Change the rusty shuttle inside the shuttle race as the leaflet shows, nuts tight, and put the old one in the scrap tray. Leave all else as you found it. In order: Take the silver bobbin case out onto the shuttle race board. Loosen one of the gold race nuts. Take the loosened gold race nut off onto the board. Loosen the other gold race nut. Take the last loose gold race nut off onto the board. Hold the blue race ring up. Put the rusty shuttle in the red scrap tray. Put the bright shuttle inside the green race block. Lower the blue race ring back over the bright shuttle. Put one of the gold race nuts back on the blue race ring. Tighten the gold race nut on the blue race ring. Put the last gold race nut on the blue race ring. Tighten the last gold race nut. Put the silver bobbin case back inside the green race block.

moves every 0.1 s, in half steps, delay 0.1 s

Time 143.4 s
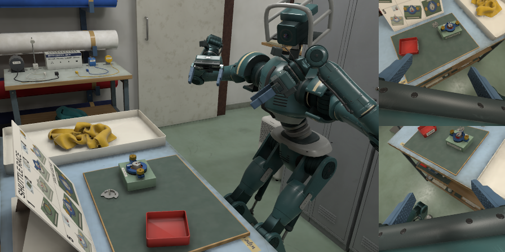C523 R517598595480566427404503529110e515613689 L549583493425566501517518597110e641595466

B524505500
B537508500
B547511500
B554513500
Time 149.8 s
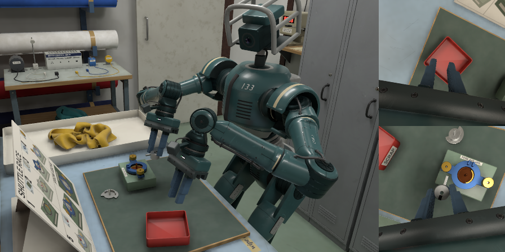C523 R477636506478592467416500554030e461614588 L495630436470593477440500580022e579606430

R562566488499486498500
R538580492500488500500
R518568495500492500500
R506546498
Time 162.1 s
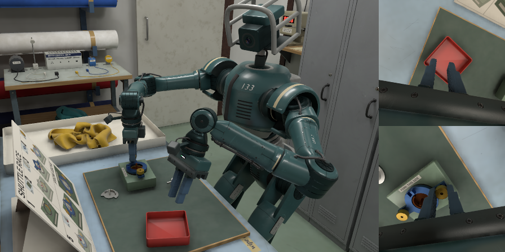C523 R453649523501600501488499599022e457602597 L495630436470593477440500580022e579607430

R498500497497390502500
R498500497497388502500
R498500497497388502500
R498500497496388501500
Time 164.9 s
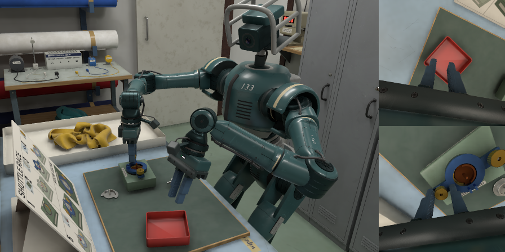C523 R453649522500600500491500400031e457599597 L495630436470593477440500580022e579607430

R500500500499610498500
R500500500502610499500
R500500500502610499500
R500500500502610499500
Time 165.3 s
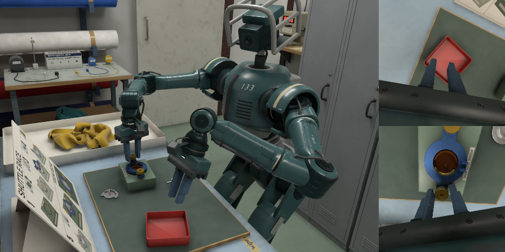C523 R453649522500600500420500440031e457600597 L495630436470593477440500580022e579607430

R498500501500610500500e499498503
R500500500499610498500
R500500500501608497500
R500502500502608499500
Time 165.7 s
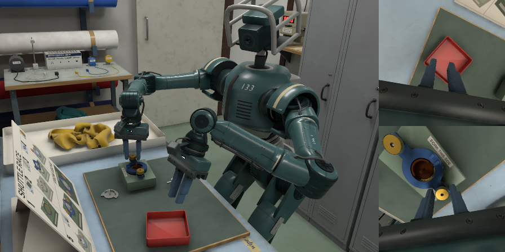C523 R453649522500600500402500520031e457600597 L495630436470593477440500580022e579607430

R500500500502610499500
R500500500501610497500
R500500500500610500500
R500500500500610500500
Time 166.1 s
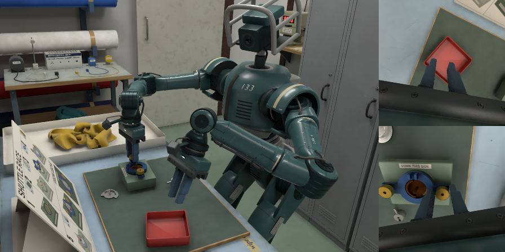C523 R453649522500600500449500586031e457601597 L495630436470593477440500580022e579607430

R500500500501610497500
R500500500501608497500
R500500500502610499500
R500500500502610499500
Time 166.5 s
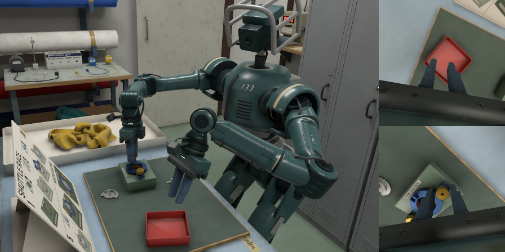C523 R453649522500600500529500596031e457603597 L495630436470593477440500580022e579607430

R500500500502610499500
R500500500501602497500
R500500500499568498500
R498500501500532500482
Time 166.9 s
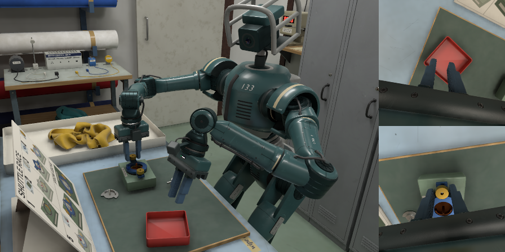C523 R453649522500600500588500548031e457604597 L495630436470593477440500580022e579607430

hold
R500500500500502500500
R499500498
hold
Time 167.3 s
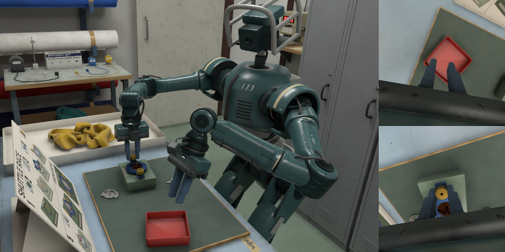C523 R453649523500600500592500540021e457604597 L495630436470593477440500580022e579607430

R499500498500500500500
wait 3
R499500498500454500500
R499500498498408501500
R499500498499390503500
R499500498499388503500
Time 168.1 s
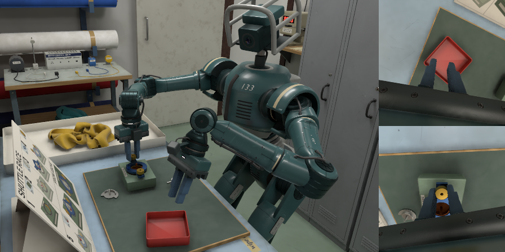C523 R453649523501600500573499568021e457604597 L495630436470593477440500580022e579607430

R499500498497390502500
R499500498497390502500
R499500498497390502500
R498500497497392502500
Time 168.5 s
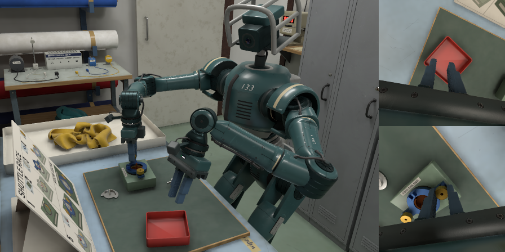C523 R453649523501600501498499600021e457602597 L495630436470593477440500580022e579607430

R498500497497390502500
R498500497497390502500
R499500496497390502500
R499500496497390502500
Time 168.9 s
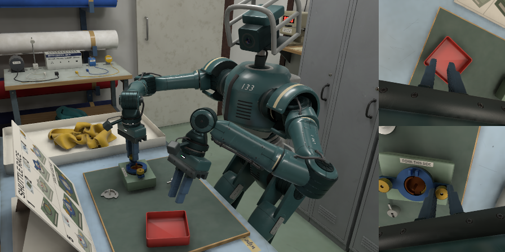C523 R453649523500600501424500565021e457601597 L495630436470593477440500580022e579607430

R499500496497390502500
R501500497496390501500
R501500497497390499500
R501500497498390501500
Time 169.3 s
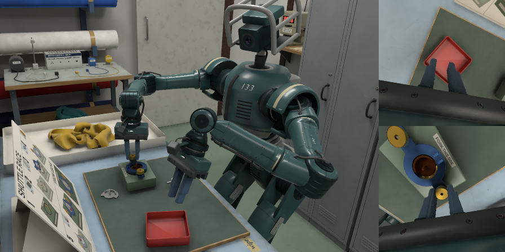C523 R453649523500600501401500487021e457600597 L495630436470593477440500580022e579607430

R501500497498390501500
R501500497498390501500
R501500497497390502500
R501500497497392502500
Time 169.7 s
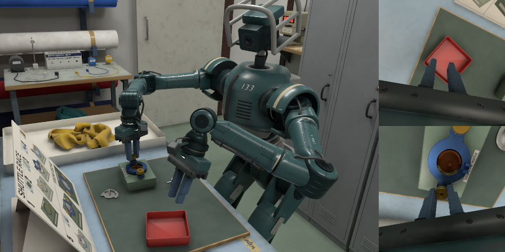C523 R453649523500600501443501418021e457599597 L495630436470593477440500580022e579607430

R501500497498390501500
R501500497498390501500
R501500497497390502500
R501500497497390502500
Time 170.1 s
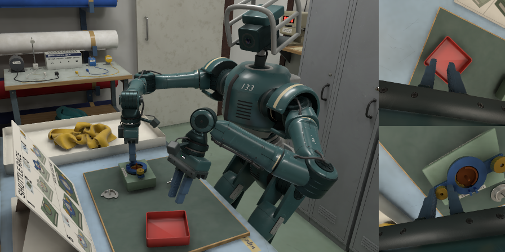C523 R453649523500600501522501403021e457599597 L495630436470593477440500580022e579607430

R501500497498390501500
R501500497498396501500
R501500497497430499500
R501500497497474499510
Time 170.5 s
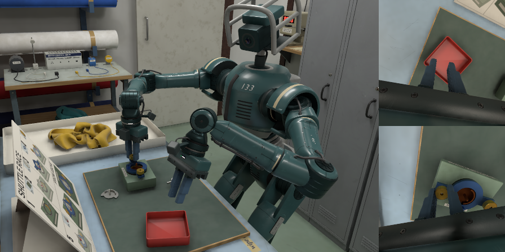C523 R453649523500600501586501450021e457598597 L495630436470593477440500580022e579607430

R501500497499534498509
R500500500499586498500
R500502500500606500500
R500502500502610499500
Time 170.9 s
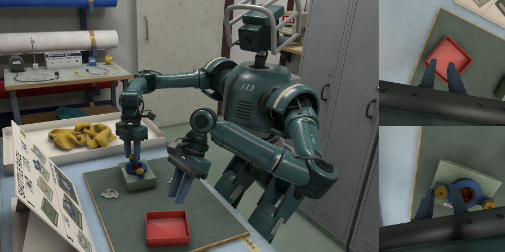C523 R453649522500600500575500434030e457599597 L495630436470593477440500580022e579607430

R502500499501610497500e500496500
R500500500499610498500
R499500503500610500500
R501500502501610497500
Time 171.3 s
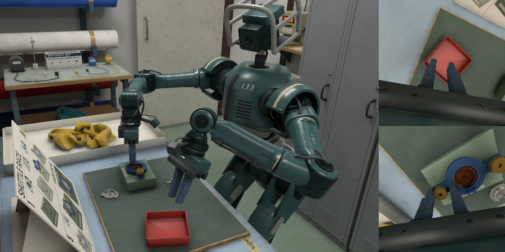C523 R453649522500600500501500400030e457598597 L495630436470593477440500580022e579606430

R500498500501610497500
R500500500502610499500
R500500500502608499500
R500500500501608497500
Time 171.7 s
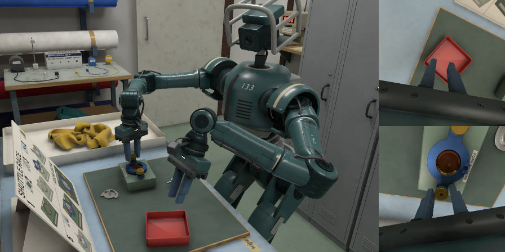C523 R453649522500600500426500432030e457599597 L495630436470593477440500580022e579606430

R500500500500610500500
R500500500500610500500
R500500500501608497500
R500500500501610497500
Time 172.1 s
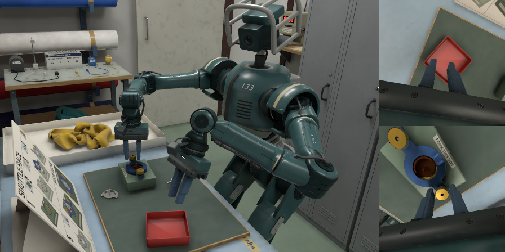C523 R453649522500600500400500509030e457600597 L495630436470593477440500580022e579606430

R500500500502610499500
R500500500502610499500
R500500500502610499500
R500500500502610499500
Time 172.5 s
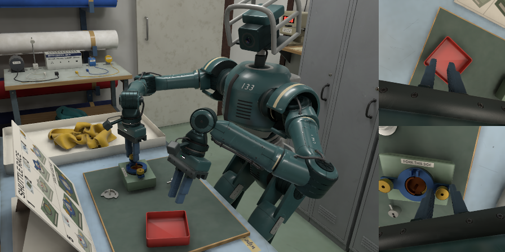C523 R453649522500600500440500580030e457601597 L495630436470593477440500580022e579606430

R500500500500610500500
R500500500500610500500
R500500500501610497500
R500500500501610497500
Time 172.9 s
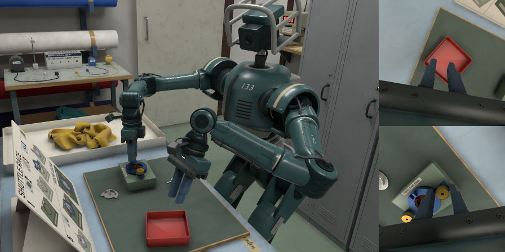C523 R453649522499600500519500598030e457602597 L495630436470593477440500580022e579606430

R500500500502608499500
R500500500502602499500
R500500500500568500500
R500500500500532500483
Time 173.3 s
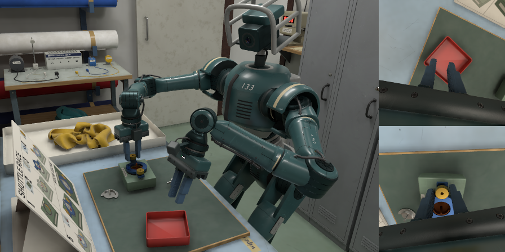C523 R453649522500600500585500553030e457604597 L495630436470593477440500580022e579606430

R500500500500512500500
hold
hold
hold
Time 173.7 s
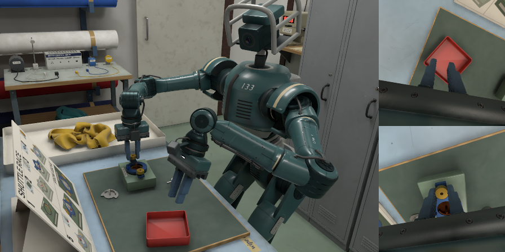C523 R453649522500600500592500540022e457604597 L495630436470593477440500580022e579606430

hold
R499500498500454500500
R499500498498408501500
R499500498498392501500
R497502499498390501500
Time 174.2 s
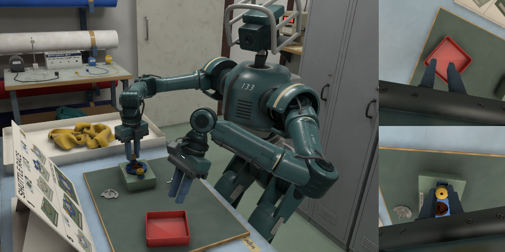C523 R453649522500600500566500575021e457603597 L495630436470593477440500580022e579606430

R497502499498390501500
R499502498497390502500
R498502497497390502500
R498502497497388502500
